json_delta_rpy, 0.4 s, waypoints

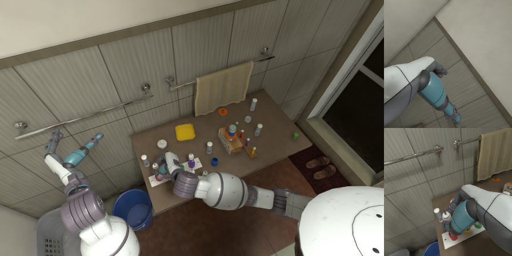R 657 203 159, 39 57 -72, 82 -57 0, 10, tips 21 36 153, 24 76 154, 9 55 79. L 681 407 525, 85 -52 -10, -52 -86 3, 119, tips 21 13 152, 30 -130 154, 6 -130 154. Base. Camera 176 224 1106, 53 -23 -82, -42 -91 -2

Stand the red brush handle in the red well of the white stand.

{"right": {"position": {"x": 4.6, "y": 2.5, "z": -13.5}, "rotation": {"roll": 0.0, "pitch": -0.1, "yaw": 0.5}, "grip": 0.00, "thumb": {"thumb_x": 1.3, "thumb_y": 13.8, "thumb_z": -3.4}, "index": {"index_x": 1.8, "index_y": -12.6, "index_z": -4.1}, "middle": {"middle_x": 0.0, "middle_y": 0.1, "middle_z": 0.0}}, "left": {"position": {"x": 0.1, "y": -0.3, "z": 0.4}}, "base": {"forward": 0.1, "left": -0.1, "turn_left": 0.0}}
